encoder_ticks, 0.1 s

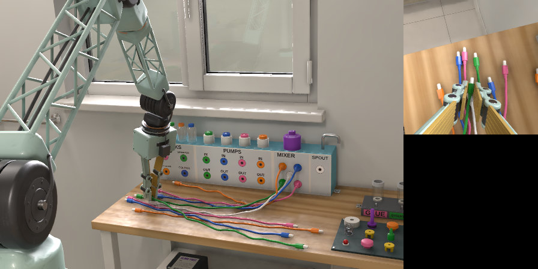R joints -10 57 89 25 28 -78, 917 228 44, 9 22 -97, 92 -39 0, 13. Torso joints 152. Camera -576 -621 761, 88 38 -29, 38 -92 -6
1932,2695,3063,2331,2371,1160,13,152

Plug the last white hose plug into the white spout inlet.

1927,2673,3084,2321,2381,1134,0,153
